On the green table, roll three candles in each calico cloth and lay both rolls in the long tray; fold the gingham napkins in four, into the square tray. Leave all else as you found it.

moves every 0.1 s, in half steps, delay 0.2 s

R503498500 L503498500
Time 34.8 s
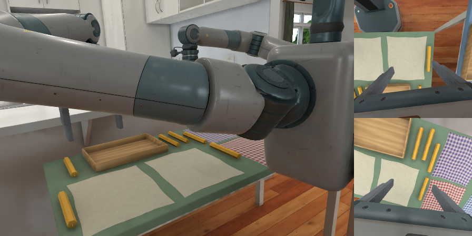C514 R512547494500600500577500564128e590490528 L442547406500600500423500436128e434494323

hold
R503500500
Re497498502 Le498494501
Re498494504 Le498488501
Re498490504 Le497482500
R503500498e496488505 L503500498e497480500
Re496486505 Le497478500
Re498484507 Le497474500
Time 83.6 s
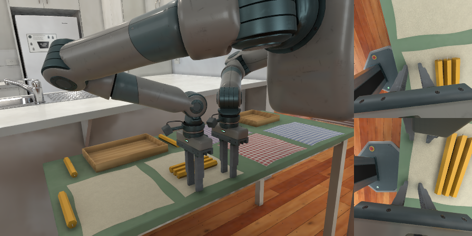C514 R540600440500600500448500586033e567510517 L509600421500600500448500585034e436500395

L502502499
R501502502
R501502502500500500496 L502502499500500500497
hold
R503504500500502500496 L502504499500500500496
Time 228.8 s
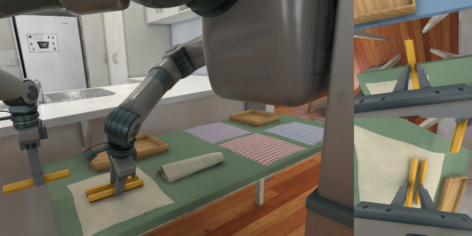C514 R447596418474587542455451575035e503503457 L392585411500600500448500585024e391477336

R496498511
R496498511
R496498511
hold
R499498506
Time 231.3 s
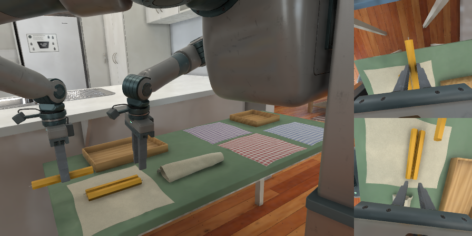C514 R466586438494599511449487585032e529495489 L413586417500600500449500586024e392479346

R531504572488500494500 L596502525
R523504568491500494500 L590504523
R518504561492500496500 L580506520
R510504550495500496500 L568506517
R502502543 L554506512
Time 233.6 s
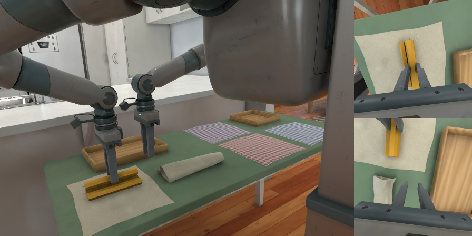C514 R468589464500600500448499586032e541492497 L443593426500600500449500586024e399488364

L500502500
L500502500
L501502502
L503502500
L503502500
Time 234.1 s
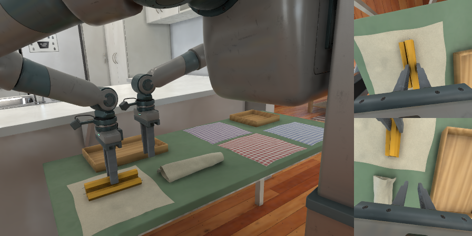C514 R468589464500600500448499586032e541492497 L443594426500600500449500586024e399489364

L502502499
L502498499
hold
hold
hold
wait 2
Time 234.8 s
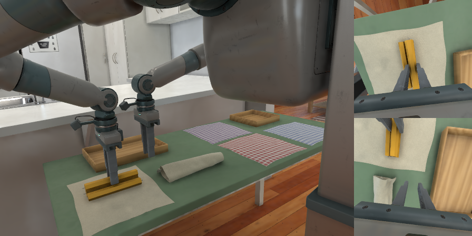C514 R468589464500600500448499586032e541492497 L443594426500600500449500586024e399489364

L502498499500500500510
hold
hold
hold
L502494499
L502482499
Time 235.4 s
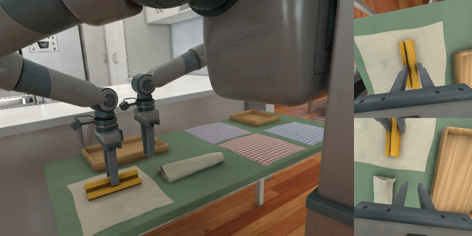C514 R468589464500600500448499586032e541492497 L443594426500600500449500586034e399489364

L502472499
L502466499
R499498498 L498468501
R491498494 L488478504
R477500490 L473490510
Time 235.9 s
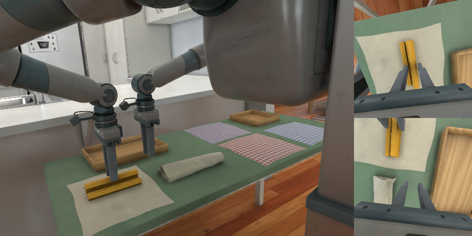C514 R468589464500600500448499586032e541492497 L442590426500600500449500586034e398486363

R461502481 L452498519
R445504476 L432502526
R431506471 L418504531
R426506471 L411508534
R428508471500500500500 L411510534e502500506
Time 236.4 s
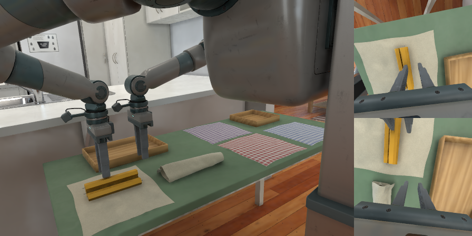C514 R460589460500600500448500586032e534494492 L432589430500600500449500586034e397485361

R436508475 L418510531e504502512
R448510481 L435510526
R464514489 L454514519
R479520496 L475522514
R491528502 L489528508
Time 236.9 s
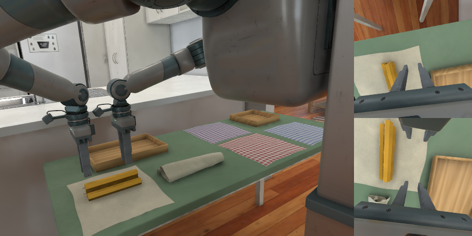C514 R447592455501600500448500586032e523497483 L416592436500600500449500586034e398485362

R497532502e491518484 L498532507
R500532503 L500530503
R501526502 L501526502
R503518500 L502518499
R503512500 L502512499
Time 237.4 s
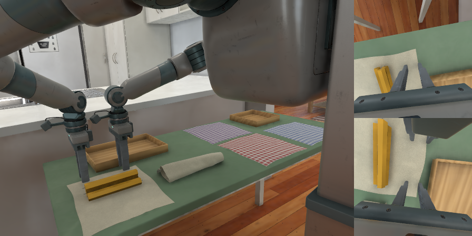C514 R445598456500600500448500586032e521500480 L414598437500600500449500586034e399489364

hold
hold
L503500500
hold
hold
hold
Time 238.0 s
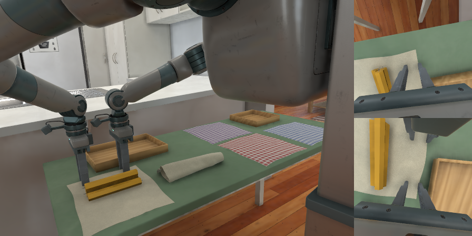C514 R445600456500600500448500586032e521501480 L414600437500600500449500586034e400491364

R502500499
R502502499 L503500500
R502504499 L503502500
R503506500 L502504499
R503506500500500500492 L502506499500500500490
R503508500 L502504499500500500490
R503506500 L502504499498500501503
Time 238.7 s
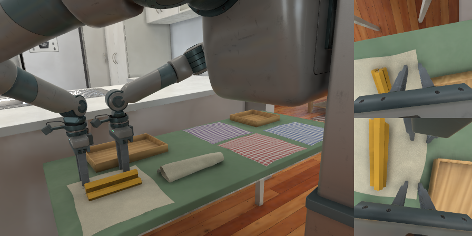C514 R445600456500600500448500586032e521502480 L414600437500600500449500586031e400491365

hold
R504506499500500500497 L502504499500500500494
hold
R504504499
hold
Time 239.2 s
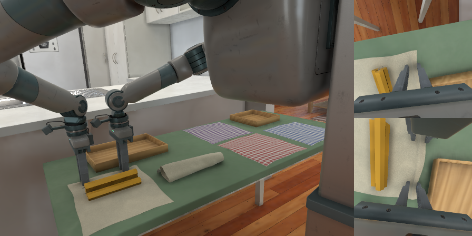C514 R445600456500600500448500586022e521502479 L414600437500600500449500586022e400491365

R503504500500500500494 L503504498498500501496
hold
hold
L502502499
R504504499500500500496 L502502499500500500494
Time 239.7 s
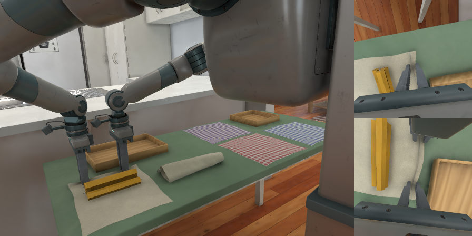C514 R445600456500600500448500586016e521502480 L414600437499600500449500586017e400491365

L502504499
hold
hold
R504506499500500500496 L502502499500498500497
hold
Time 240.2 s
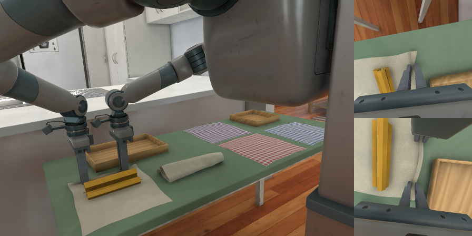C514 R445600456500600500448500586012e521502480 L414600437500600500449500586012e400491365

R503504500 L503504498
hold
R504504499499500498497 L503504498500500500497
hold
hold
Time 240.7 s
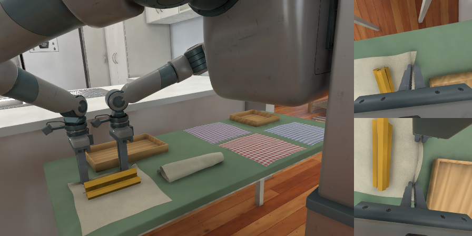C514 R445600456500600500448500586003e521502480 L414600437500600500448500585002e400491365

R503506500
hold
hold
R504504499
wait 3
L502502499
R503506500
hold
L502504499
R504504499
hold
hold
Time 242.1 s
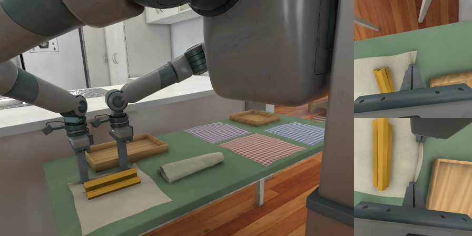C514 R445600456500600500448500586002e521502479 L414600437500600500448499585002e400491365

hold
R503506500 L502502499
hold
hold
R504504499 L502504499
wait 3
R503506500
L502502499
hold
R504504499
L502504499
hold
hold
R503506500
L502502499
hold
R504504499
L502504499
hold
hold
R503506500
L502502499
hold
R504504499
L502504499
hold
hold
R503506500
L502502499
hold
hold
R504504499 L502504499
hold
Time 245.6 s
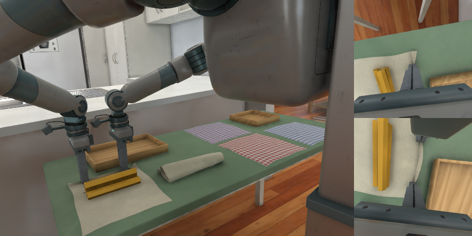C514 R445600456500600500448500586002e521502479 L414600437500600500448500585002e400491365

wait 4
R506498498501502502500 L504496495
R508488494504502502500 L506486491501502502500
R511476492506502505500 L509472488505502504500
R513462488509500506500 L509460486509502506500
R517454482513500508500 L513452480510500507500
R517450480514500509500 L516450478513500508500
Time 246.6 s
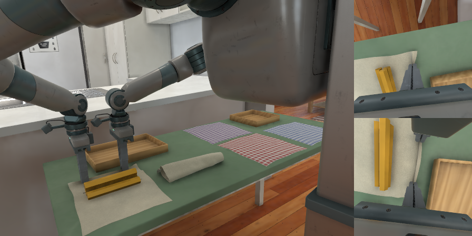C514 R446598455498600503449496586002e522500481 L415597436498600503449497586002e398489361

R518450474517500510500 L515450474516500511500
R520452470518500511500 L519452468518500511500
R524456465521500512500 L522456463520500513500
R529462461522500513500e484474495 L525460459522500513500
R529468458525500514500 L528468457524500515500
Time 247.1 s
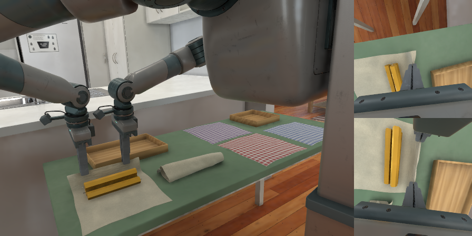C514 R450588449490598515450482585002e523494484 L418588431491599514450483585002e394484350

R529476456526500515500 L528476454526500515500
R529488456526500515500 L528488454528500517500e495522434
R531498457526502515500 L529498456528500517500e500532440
R529508458526502515500 L527506460526500515500
R527514462525500514500 L526514461524500515500
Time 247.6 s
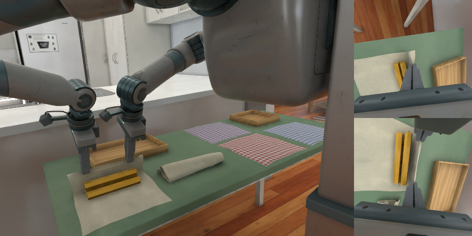C514 R455584440480592533453461579002e518492481 L424583422481593532453462580002e393487336

R524518465524500512500 L522518466522500513500
R520520470520500510500 L520522470520500513500
R516524475516500508500 L516524475516500511500
R514524479512500506500 L514526479513500508500
R512524486 L511524484
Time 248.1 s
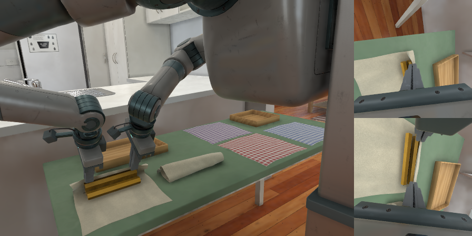C514 R459588433472584547457446572002e512499472 L428587415473584546457446573002e394496327

R510522490504500502500 L509522488
R505518494 L505516494
R505512496 L504514495
hold
hold
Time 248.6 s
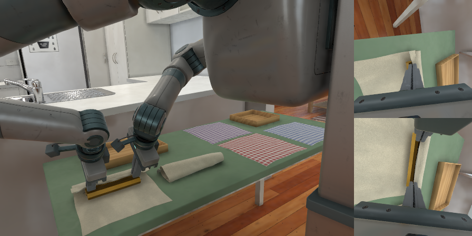C514 R460592431471582550458442570002e511503469 L429592413471582549458443571002e396501324

hold
R503500500
hold
hold
R502496503500500500507 L500496503500498503507
R500492507500500500518 L498492507500498503518
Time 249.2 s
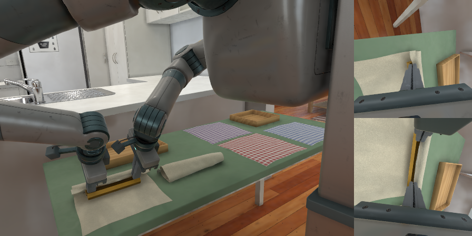C514 R460593431471582549458443570002e512503469 L429592412471582549458443571002e396501324

R497488510 L498490511
R496486508500500500507 L498488511500500500507
R498486504497500500500 L500488507497500500500
R502488499493500498507 L503488500495500496507
R505490494489500496500e504484512 L505490494491500494500
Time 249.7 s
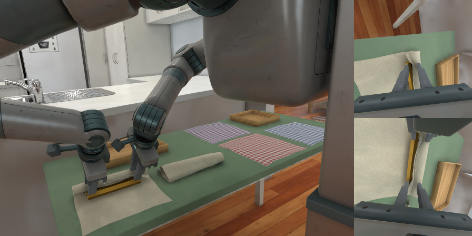C514 R460591433471582549458443570027e512502470 L429591414470582549458443571027e396501326

R507492492487500492506 L508492491487500492506
R507496492482500489500 L508496491482500489500
R505500494478500487500 L507500492479500488500
L505500496483498490500
R503500498 Le494482519
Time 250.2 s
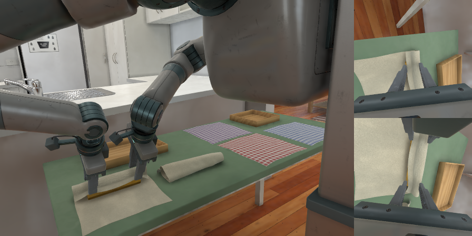C514 R460590432474586543456450574040e513500472 L429590413474587543456450574040e395497327

R503500498496500498500 L504498499
hold
hold
hold
R503498500
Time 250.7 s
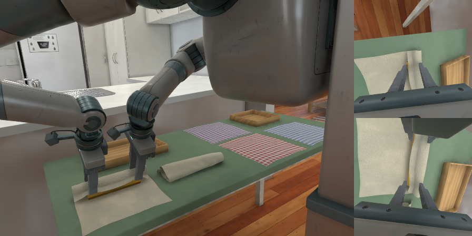C514 R460591431478591536454458578040e515499475 L430590412477590536453457577040e394494331

hold
R503498500
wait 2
R510492490495500496500 L509492488494502495500
R516486478487500492497 L515488476487502492497
R524480462479500488500 L524482462479502486500
R532480449474498485500 L532482449472502483497
R541490437470498483500 L539490436470500480500
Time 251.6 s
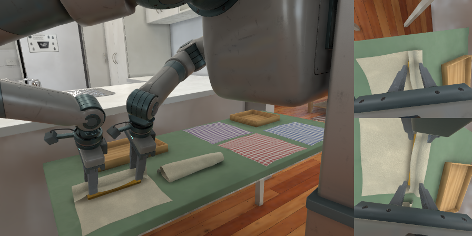C514 R462589429481593533453462580037e516498476 L431589410480593532452462579037e393492331

R545504427468500481496 L545504427468500481497
R551520417470500483500e509530496 L551518417470500483500
R553528413471500482500 L554528412471500484500
R549532421476500485500 L550532420475500486500e501508502
R541532437480500487500 L539532436479500488500
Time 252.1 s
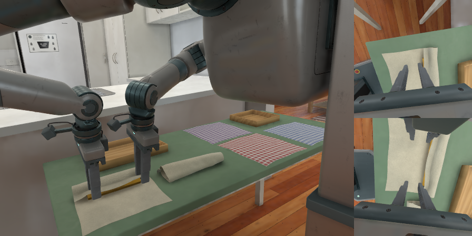C514 R470590415492599512449485585033e518502476 L439590397493599513449485585033e393489330

R529528458487500492500 L526528458
R518526477492500496500 L516524475491500494500
R510522487 L510522487
R507520492497500500500 L507520492
R505518494497500500500 L506518495
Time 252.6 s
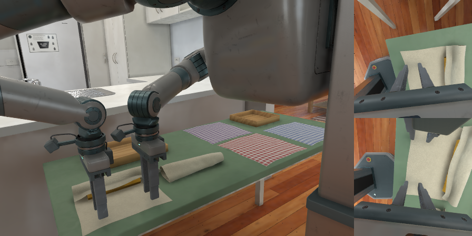C514 R476596405499600502448498586033e519509474 L445596386499600501449499586033e393491331

R505516496 L505514496
R503512498 L503512498
L503508498
R502504499
hold
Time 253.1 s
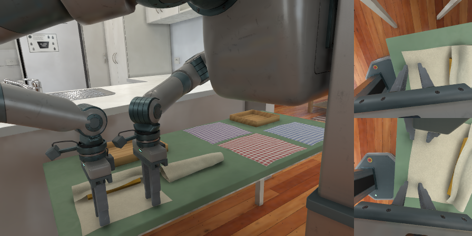C514 R477600404500600500448500586033e520511473 L446600385500600500449500586033e394494331

R503500500
R503498500500500500497
R503498500500500500508
hold
hold
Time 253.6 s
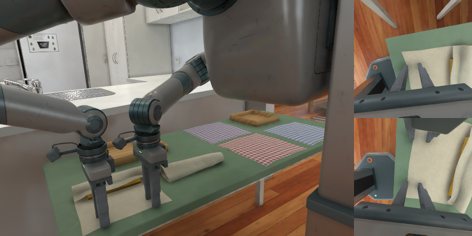C514 R477600404500600500448500586030e520511473 L446600385500600501449500586033e394494331

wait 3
R502502499 L503502500
R502504499
R503506500 L503504500
R503506500500500500493 L502504499499500498490
L502504499499500498490
R503504500 L502504499500500500490
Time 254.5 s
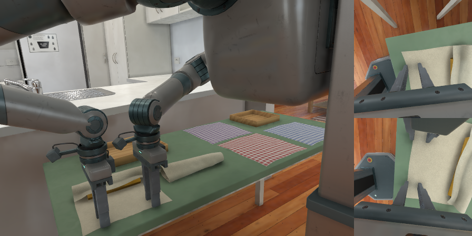C514 R477600404500600500448500586030e520512473 L446600385500600500449500586033e394494331

L500502500500500500503
R503504500500500500496 L500502500500500500497
hold
hold
L502504499
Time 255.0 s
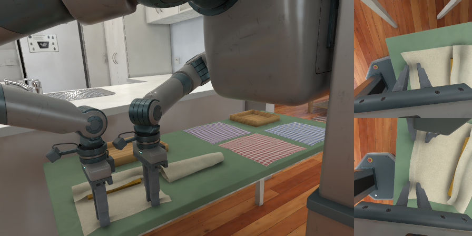C514 R477600404500600500448500586021e520512473 L446600385501600500449500586026e394494331

R501504502500500500493 L502504499498500501493
L502502499
hold
L502502499500500500500
R503504500501500502496 L502504499500500500496
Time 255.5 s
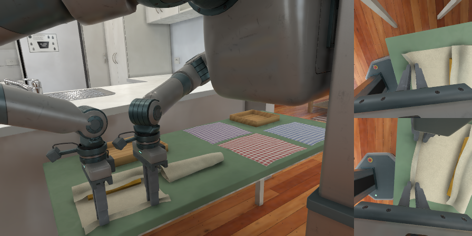C514 R477600404500600500448500585014e520512473 L446600385500600500449500586014e394494331

hold
hold
L502502499
R503504500500502500497 L502502499500500500497
R503504500500502500497 L502502499500500500497
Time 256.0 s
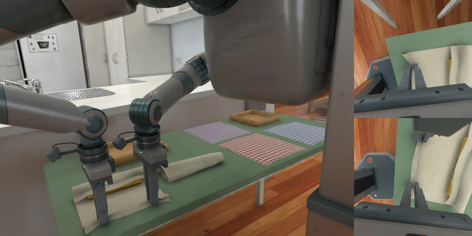C514 R477600404500600500448500585010e520512473 L446600385500600500449500586010e394494331

R501504502500500500503 L502504499500500500503
hold
R503504500500500500495 L502502499500500500495
hold
hold
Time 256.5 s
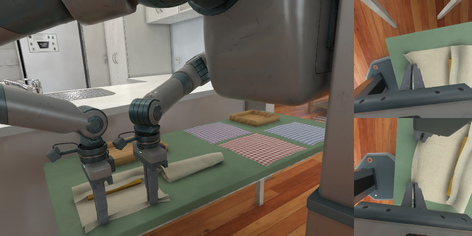C514 R477600404500600500448500586002e520512473 L446600385500600500449500586004e394494331

L502504499
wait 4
R502496503 L500496500
R499488506 L498488504
R496476511 L496476508
R495464514 L495464514
R493456518 L495456516
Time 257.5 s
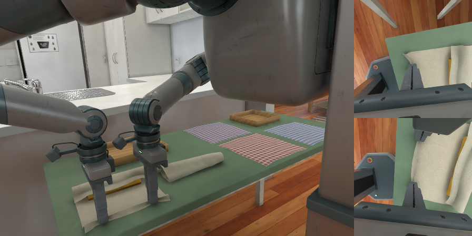C514 R477600404500600500449500586002e520511474 L445600385500600500449500586002e394493331

R492454519 L492452519
R488454521499500498500 L490452520
R487454522 L487454522
R485452526498500497500 L486454528497500500500
R484452529496500498500 L484452532494500499500
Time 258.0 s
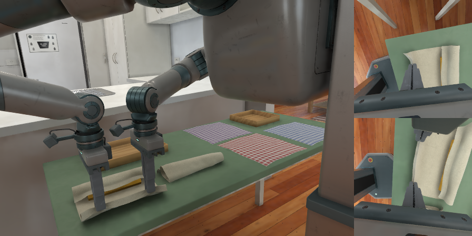C514 R474591408500600500448500586002e520505477 L443591389500600500449500586002e392487332

R482454536495500496500 L482452536493500498500
R480456537494500495500 L480454537492500496500
R477456542491500494500 L477456542491500494500
R473456548491500494500 L474456549491500494500
R471462554488502494500 L471462554488500494500e500468547
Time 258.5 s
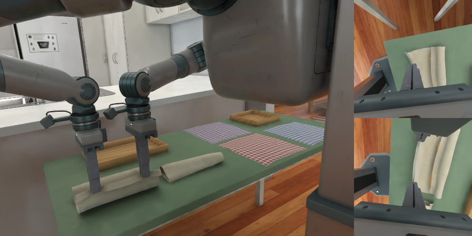C514 R470582415503600496448505586002e522498482 L439582396502600496449505586002e392481337

R467468557487500492500 L469468558487500492500e505474556
R467482560484500492500 L467480560484500492500e508482564
R465494561483500490500 L465492561482500489500
R469504558480500490500 L467504560482500489500
R469508556479500488500 L469508556482500489500
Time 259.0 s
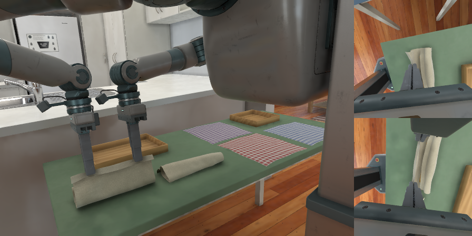C514 R464576426508599487449515585002e525495486 L433576407508599486450516585002e393476348

R473514548480500490500 L474514549482500489500
R477518542483502490500 L478516541483500490500
R482522536484500492500 L482522536483500490500
R484526532486500491500 L484526532484500492500
R485528526486500491500 L486528528485500494500
